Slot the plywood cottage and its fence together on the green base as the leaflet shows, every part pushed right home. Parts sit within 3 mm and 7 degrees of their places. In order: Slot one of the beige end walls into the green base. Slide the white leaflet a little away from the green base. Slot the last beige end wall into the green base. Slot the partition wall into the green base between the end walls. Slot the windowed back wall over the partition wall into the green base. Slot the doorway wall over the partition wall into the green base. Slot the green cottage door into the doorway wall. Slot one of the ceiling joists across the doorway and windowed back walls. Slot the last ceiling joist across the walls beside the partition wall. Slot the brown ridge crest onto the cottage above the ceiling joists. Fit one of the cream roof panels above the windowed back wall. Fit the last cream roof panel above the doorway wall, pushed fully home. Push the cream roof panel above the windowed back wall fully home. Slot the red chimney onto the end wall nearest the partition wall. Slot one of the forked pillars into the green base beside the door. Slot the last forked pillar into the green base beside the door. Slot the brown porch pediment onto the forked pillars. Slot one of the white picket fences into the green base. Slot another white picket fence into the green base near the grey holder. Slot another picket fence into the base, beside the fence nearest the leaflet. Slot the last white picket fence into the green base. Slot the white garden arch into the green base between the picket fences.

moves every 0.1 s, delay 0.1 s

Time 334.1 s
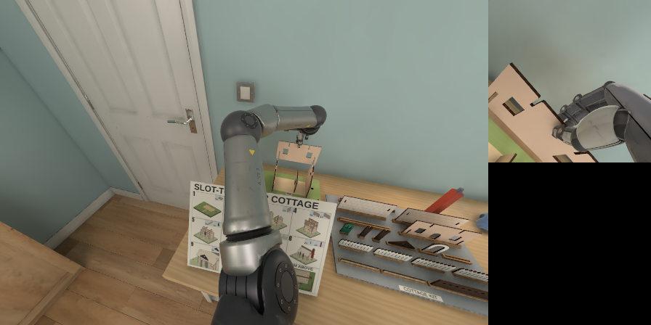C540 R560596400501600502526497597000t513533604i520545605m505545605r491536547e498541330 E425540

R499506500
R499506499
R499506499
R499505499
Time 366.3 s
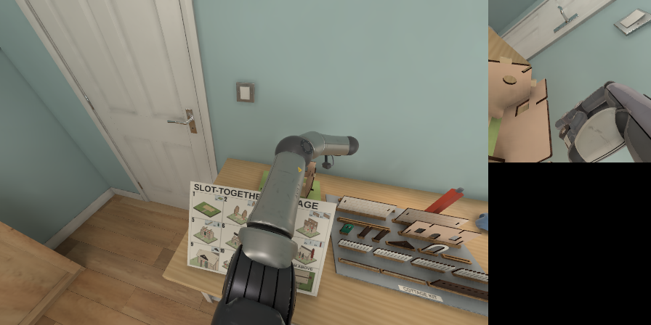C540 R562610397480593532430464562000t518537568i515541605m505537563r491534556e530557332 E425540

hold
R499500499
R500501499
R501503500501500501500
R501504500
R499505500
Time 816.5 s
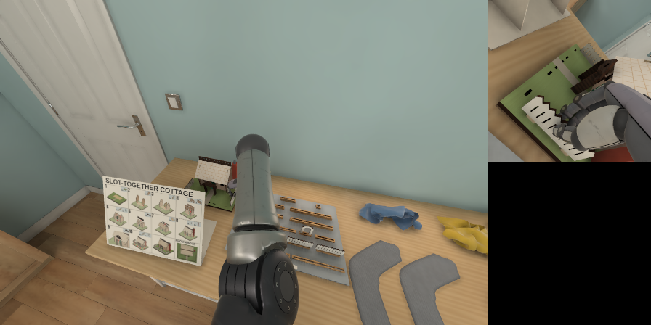C540 R486661383494600498404494527000t513534604i520545605m502545605r492536547e505559338 E425540

R501505500
R500505499t502526486i495487494
R500506499
R500507499
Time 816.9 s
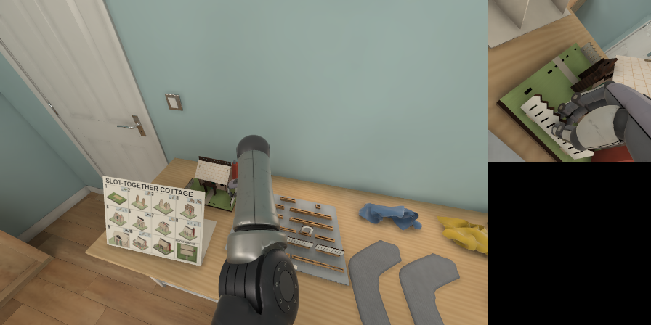C540 R486662383494600498404494527000t515534604i524544605m508544604r492536547e505560338 E425540

R500508499
R500507499
R500507498
R499500499
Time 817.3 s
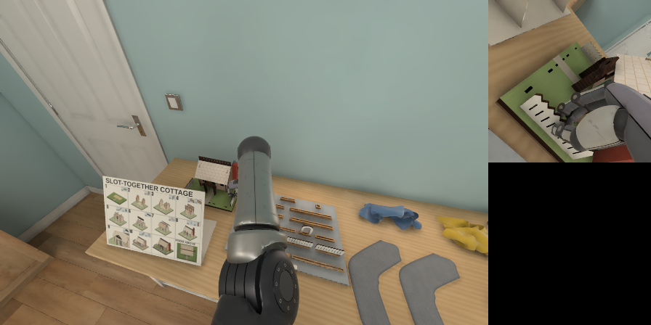C540 R486663384493600498404494527000t515534604i524544605m508544604r492536547e506561338 E425540

hold
hold
hold
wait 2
R500501498
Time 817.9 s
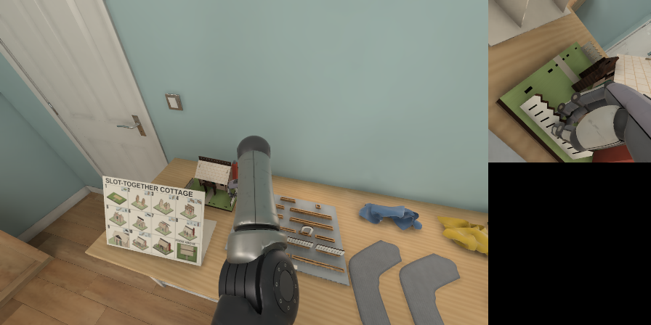C540 R486663383494600498404495527000t515534604i524544605m507544604r492536547e506561338 E425540

R500502498
hold
Rt502527486i492486493m497489494
hold
hold
R499499499
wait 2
R499500499
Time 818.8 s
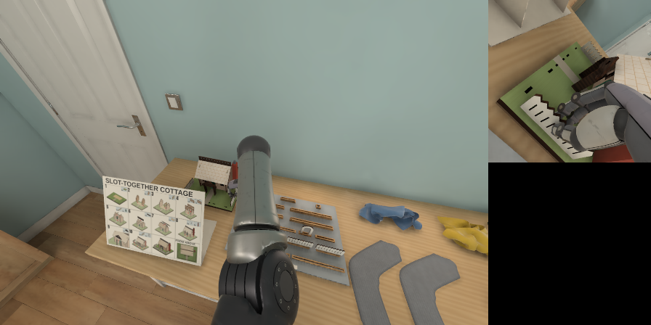C540 R486663383494600498404495527000t515534604i524544605m507544604r492536547e506560338 E425540

R500499499
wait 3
Rt501520491i493488494m498492496
R499501499t500506498i498497499m499498499
R499502498t500499500i501501500m500501500
Rt500498500i502502500m501502500
Rt500497500i502503500m501503500
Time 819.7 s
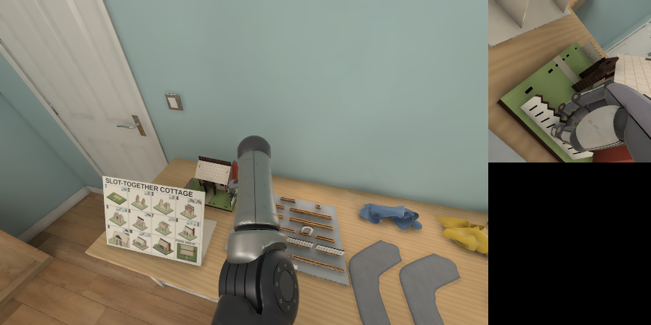C540 R486663383494600498404494527001t514532604i524545605m506546605r492536547e506560338 E425540

Rt500496500i501505500m501505500
Rt499492500i499508500m500508500r500499504
R500499499t499494500i498507500m499506500r500498505
Rt499496500i496504500r500498506
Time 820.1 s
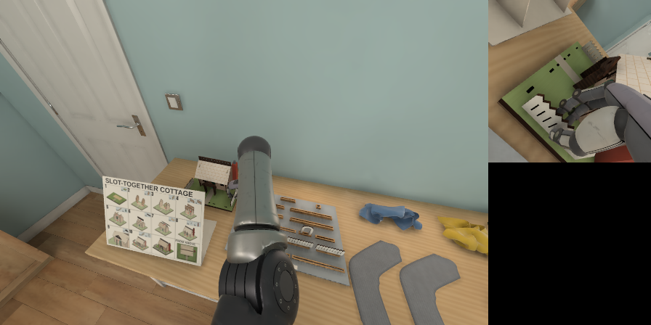C540 R486663383494600498404495527013t514526604i524552605m507552605r492535549e506561338 E425540

Rr500499505
hold
Ri499500500r500500502
hold
Ri499500500r500500501
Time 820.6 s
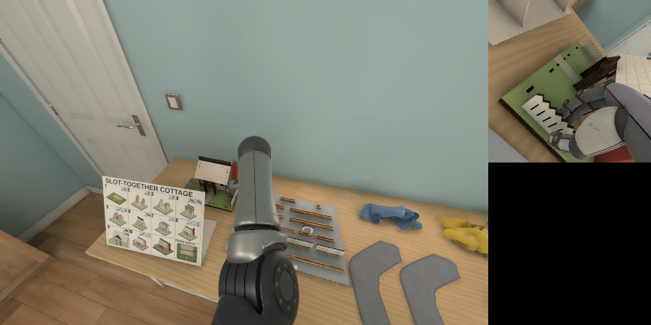C540 R486663383494600498404495527018t513524604i521554605m506554605r492534555e506561338 E425540

R500497499
R500491499
R500484499
R499476499
R500471498500499500500
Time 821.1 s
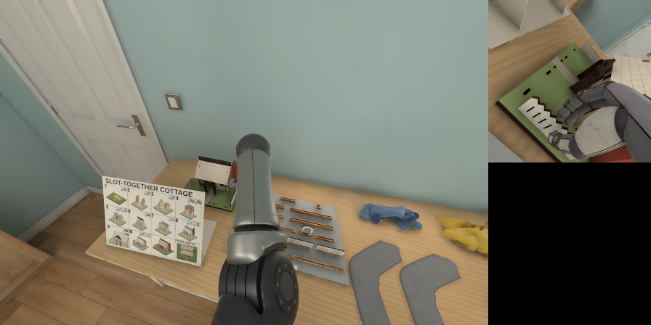C540 R486660383494600498404495527018t513524604i520554605m506554605r492534556e505559337 E425540

R501470498500497500500
R503473496500493500500
R509480492500487499500
R516486487500482499500
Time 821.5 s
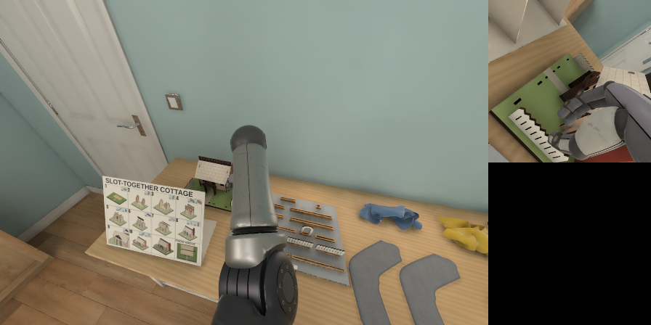C540 R487651382494600498403495522018t513524604i520554605m506554605r492534556e502552336 E425540

R523492481500479499500
R528495477500477499500e502502501
R532498474501476499500e502503501
R534499472501476499500
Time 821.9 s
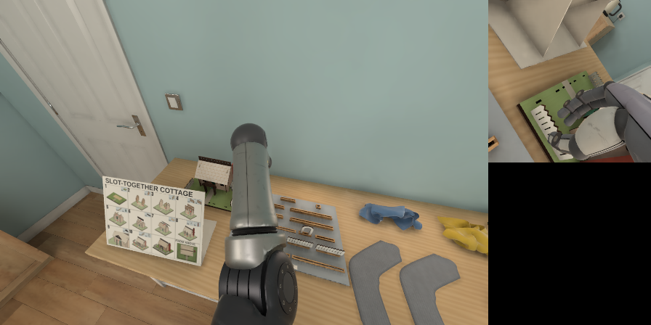C540 R495648376496600497400496497018t513524604i520554605m506554605r492534556e502550335 E425540

R535500470501477499500
R536500469500477500500
R537500468500477500500
R538500467500476499500
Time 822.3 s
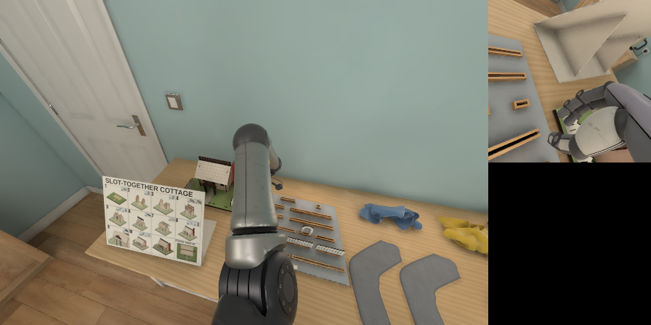C540 R507648366497600497405496469018t513524604i520554605m506554605r492534556e504551335 E425540

R539500466501476499500e502503501
R539500465501476499500e501503501
R540500465501477499500e502503501
R540501465501477499500e503503501
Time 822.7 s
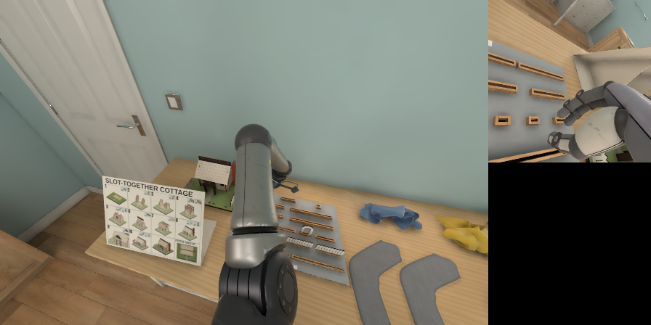C540 R521648355499600498417498444018t513524604i520554605m506554605r492534556e505551335 E425540

R540501465501477500500e504503501
R540501464501476500500e504505502
R540501464501476500500
R539502464501476499500
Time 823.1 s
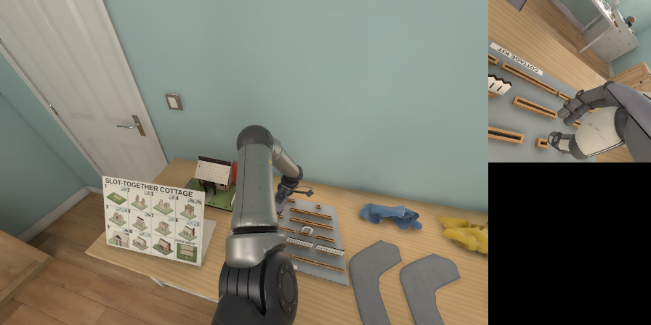C540 R535649343499600499436499423018t513524604i520554605m506554605r492534556e506552336 E425540

R537503466501477499500
R534503469500478500500
R530504472500480500500
R524506477500483500500
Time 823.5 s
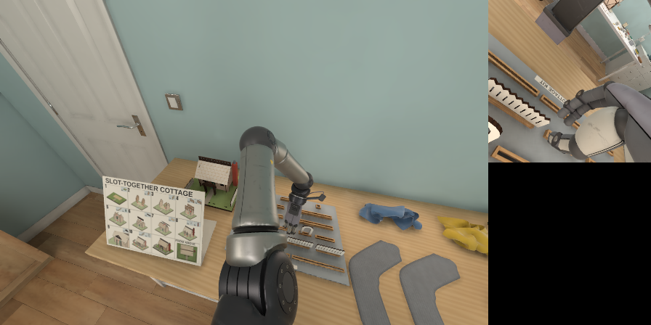C540 R548650332500600500459500409018t513524604i520554605m506554605r492534556e507553336 E425540

R518509482501487500500
R512510488501491500500
R506507493
hold
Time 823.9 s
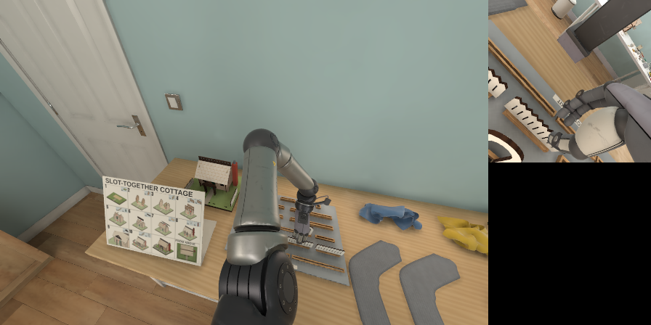C540 R554653326499600500473500404018t513524604i520554605m506554605r492534556e510555336 E425540

hold
hold
R499506499500500499500
R499512499
R499517499499500499500
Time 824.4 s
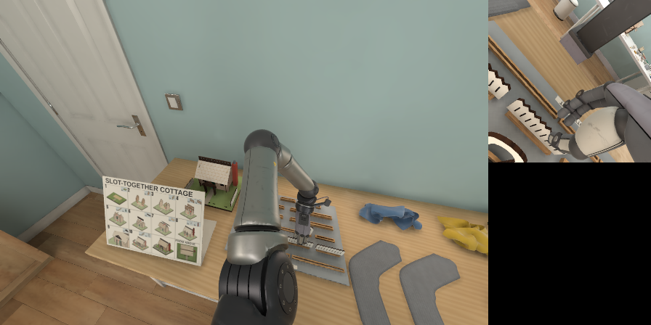C540 R555654326499600500474500403018t513524604i520554605m506554605r492534556e510555337 E425540

R499518499t500504500i500497500m499497500
R499515500i500496500m499496500
R499511499t499505500
R499506499t499504500i500496500m500496500
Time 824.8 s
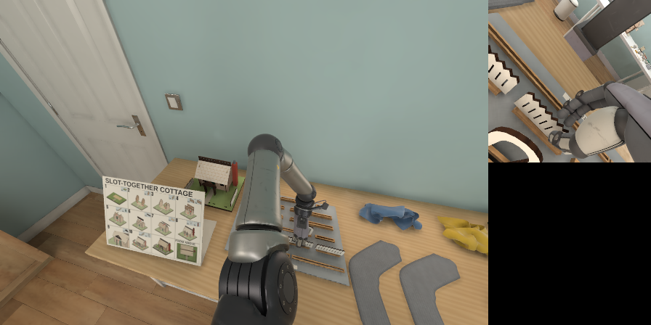C540 R554660326500600499474499403013t513526604i520552605m505552605r492534556e513559337 E425540

Rt500504500i500496500m500496500
Rt500504500i500496500m500496500
Rt500504500i500496500m500496500
Rt500504500i500496500m500496500
